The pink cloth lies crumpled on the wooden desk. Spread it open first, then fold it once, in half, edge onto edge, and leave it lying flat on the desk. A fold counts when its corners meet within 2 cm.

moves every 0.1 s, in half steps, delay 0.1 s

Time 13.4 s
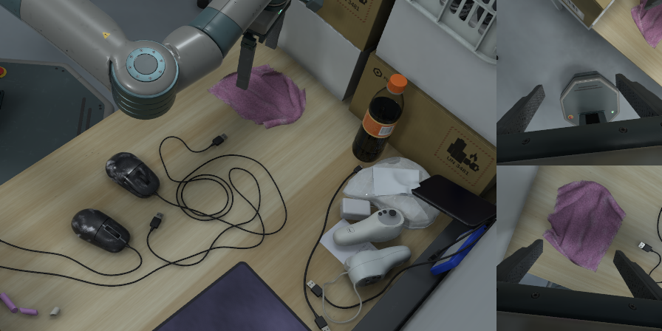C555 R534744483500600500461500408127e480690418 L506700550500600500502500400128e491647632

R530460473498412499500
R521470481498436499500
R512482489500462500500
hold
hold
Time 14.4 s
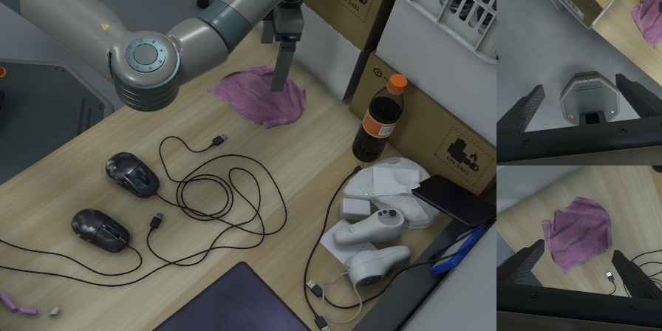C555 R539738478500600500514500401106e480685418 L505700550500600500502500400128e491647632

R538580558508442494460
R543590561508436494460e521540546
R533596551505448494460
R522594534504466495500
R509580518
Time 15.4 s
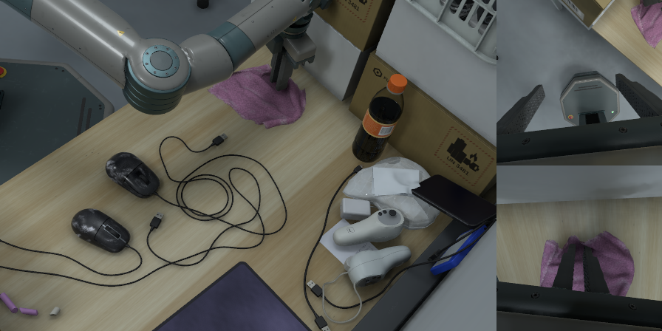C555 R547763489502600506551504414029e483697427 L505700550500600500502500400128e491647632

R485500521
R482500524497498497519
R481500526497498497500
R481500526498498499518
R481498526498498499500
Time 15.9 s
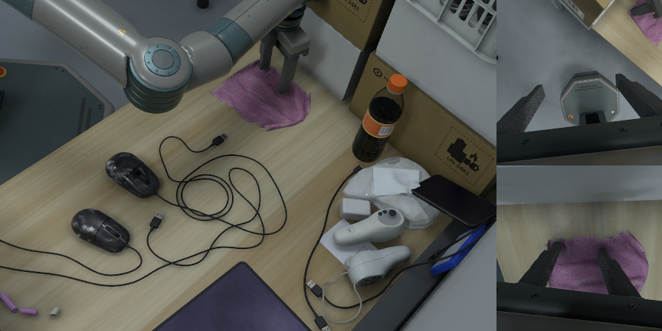C555 R545763492504600504552502415068e484697428 L505700550500600500502500400128e491647632

R481498526500498500519
R483498527
R483498527500500500518
R483498527
R485494524500498500460
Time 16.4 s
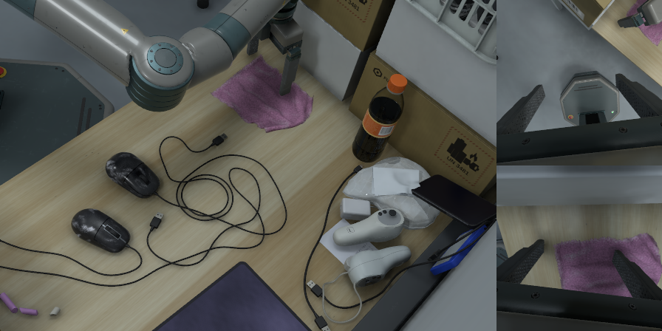C555 R542763498504600503553501415124e484698429 L505700550500600500502500400128e491647632

R498474509501490498460
R516452487504478495460
R543450458505460491500
R561468436507446488500
R569496430507442488500e486486470
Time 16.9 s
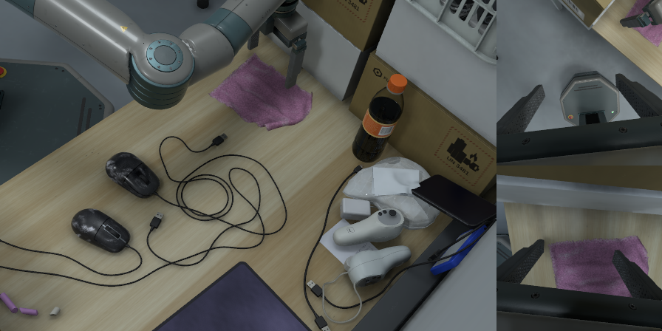C555 R544758496506600506564501423121e485696428 L505700550500600500502500400128e491647632

R565516434507446488460e486496476
R544530456505462491478
R525534476
R509526492501490496500
R503514497500496497519
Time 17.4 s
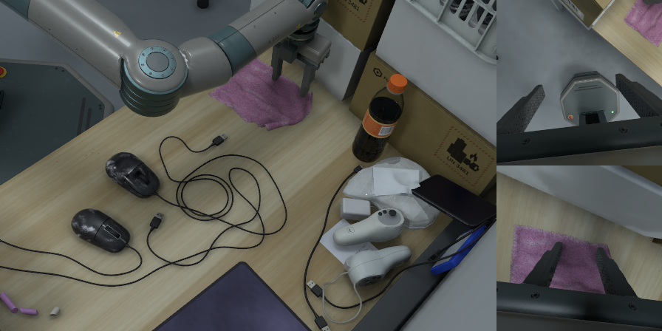C555 R554762486509599512583500444061e482695424 L506700550500600500502500400128e491647632

R507504495
R513500490500500500532
R519498487
R523498485500500500519
R523498485
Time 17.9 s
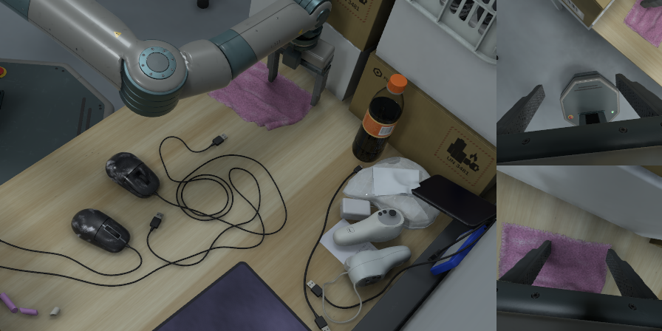C555 R556763485509599513583499445099e482696424 L505700550500600500502500400128e491647632

R523498485
hold
hold
hold
R500498500
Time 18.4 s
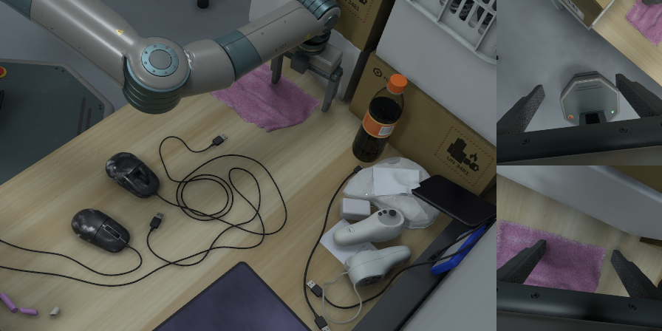C555 R560763482509599513584499445118e483696426 L505700550500600500502500400128e491647632

hold
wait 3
R484474492497502500460
R463452479495506503460
R434450463491510505460
R409468450488512505460
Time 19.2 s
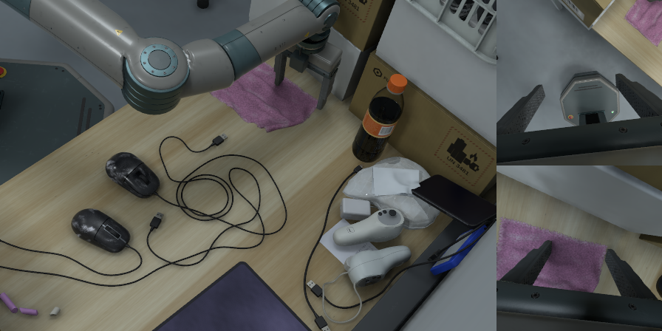C555 R558761481509599512583499444082e483694424 L506700550500600500502500400128e491647632

R391488440485514508460e454488433
R386498437485514508476e450488432
R392510439485514508500
R403522448487512510500
R431534464
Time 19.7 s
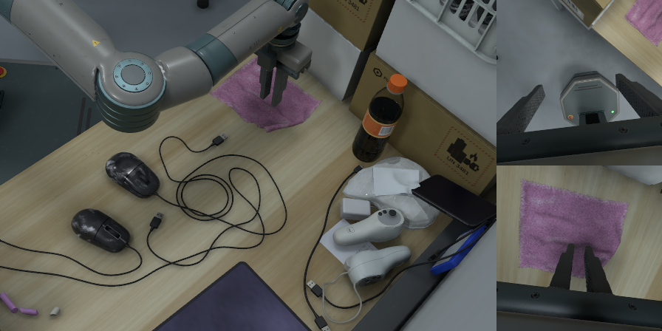C555 R540757470506600502578497437019e473691411 L505700550500600500502500400128e491647632

R460538480
R484528492
R494516498499500502518
R503506497
R509500492502502501527
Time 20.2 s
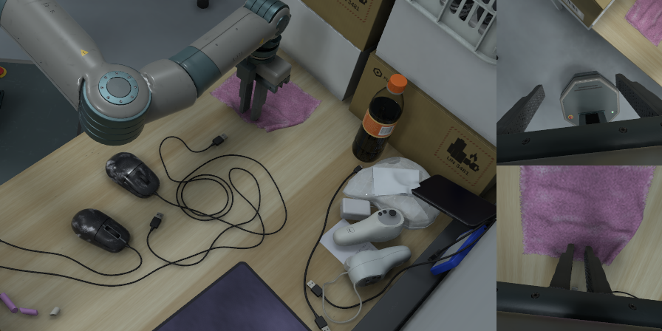C555 R531763465502600498576497435028e469693407 L506700550500600500502500400128e491647632

R514500486
R518500484502502501517
R521500481
R520500483500500500518
R521500481500500500500
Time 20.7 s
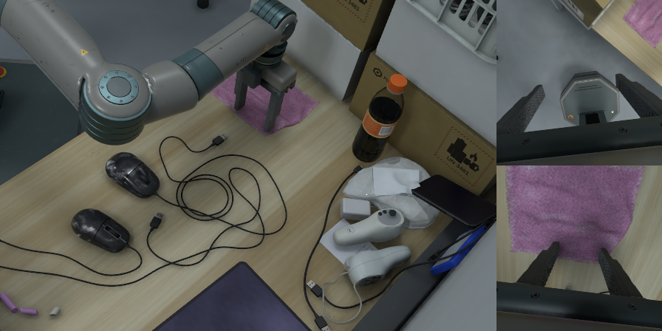C555 R534764463501600499575498434071e469693407 L505700550500600500502500400128e491647632

R520500483500500500518
R521500481
R518498484500500500500
R513498487
hold
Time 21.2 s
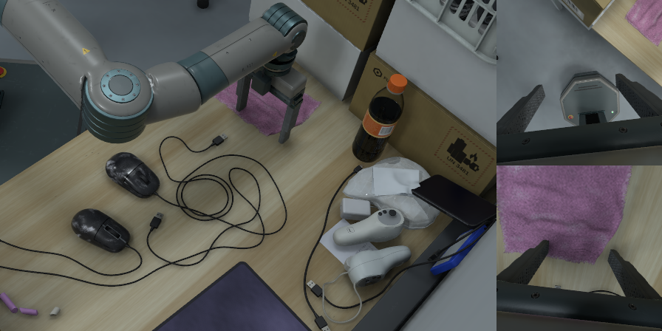C555 R538764459501600500575499434107e470693408 L505700550500600500502500400128e491647632

R503498497
hold
hold
hold
R498454506498500499521
R497414516
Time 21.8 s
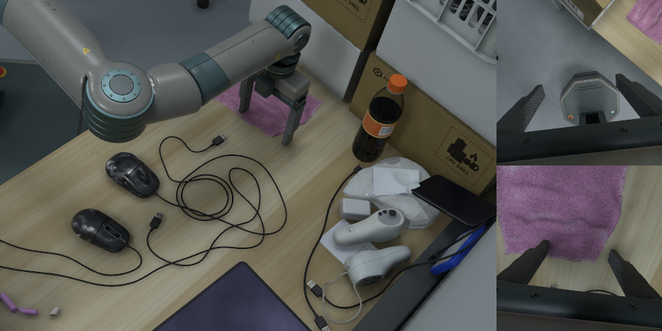C555 R539764458501600500575499434107e470693408 L505700550500600500502500400128e491647632

R497386544500502500500
R495386574
R494394601500504503500e552456551
R493406609
R495432584
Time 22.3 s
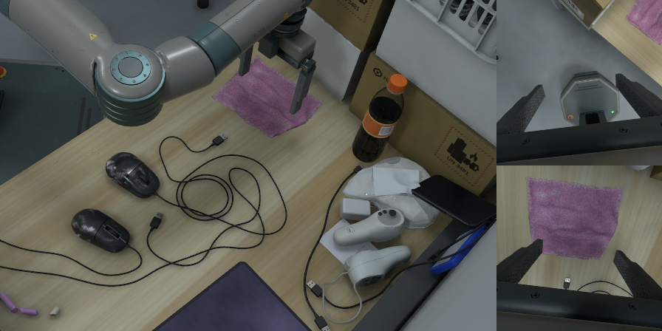C555 R539744469501600500574499433128e475686411 L505700550500600500502500400128e491647632

R495460550
R496482520
hold
hold
hold
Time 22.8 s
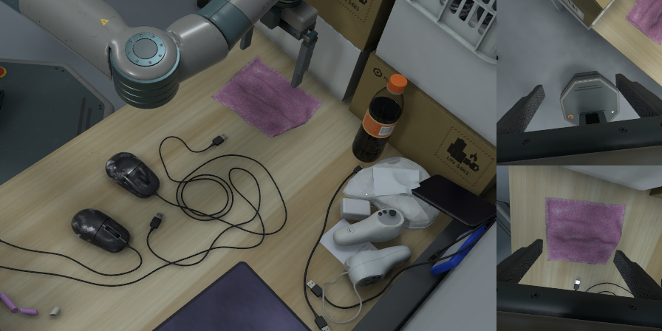C555 R539738477500600499574500432128e480682417 L505700550500600500502500400128e491647632

R507518472502508501460
R519536440503518503460
R526554412505524504460
R529560399506528502460
R529562399506528502460
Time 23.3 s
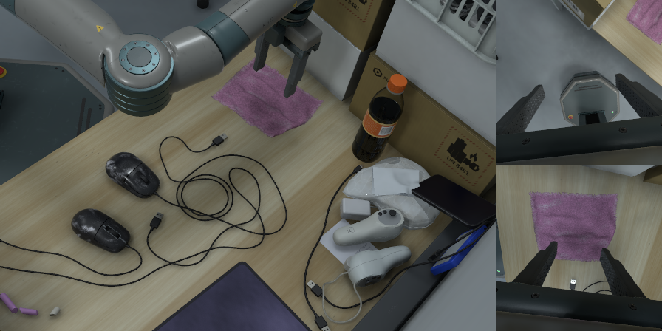C555 R542743469498600501568502426062e478684415 L505700550500600500502500400128e491647632

R528566404504528501476
R521574424502520501500
R514580449500514500500
R507572472
R502556488e501520506
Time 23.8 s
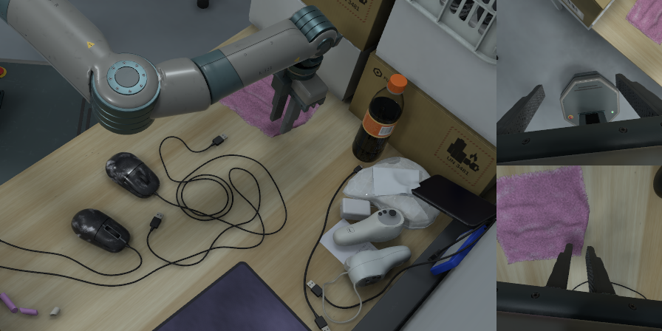C555 R546758453497600504556505417024e473690410 L505700550500600500502500400128e491647632

R500534497
R499516502500500500488
R497504503
R495498506500500500476
R494498508
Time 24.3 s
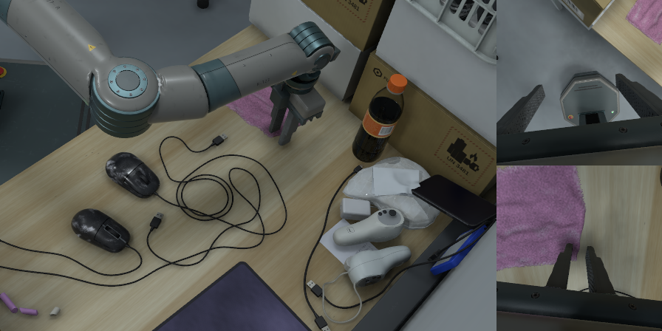C555 R547764452497600504555505417024e473693410 L505700550500600500502500400128e491647632

R494498508
R494498508
R494496508
R494482508505500504500
R492468509512500507500
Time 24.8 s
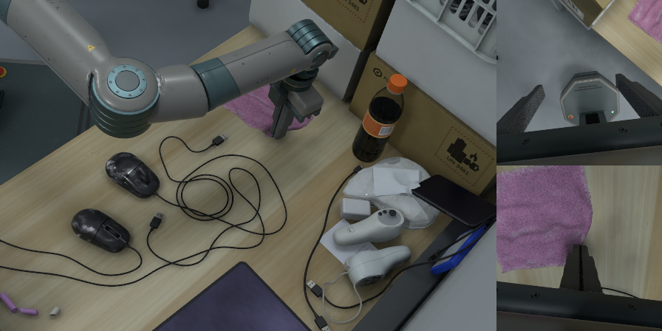C555 R546763454497600504555505417002e473693410 L505700550500600500502500400128e491647632

R484460523527500517500
R475462536538500524500
R470478545529500519500
R471496544512500507500
R474510541494500498500
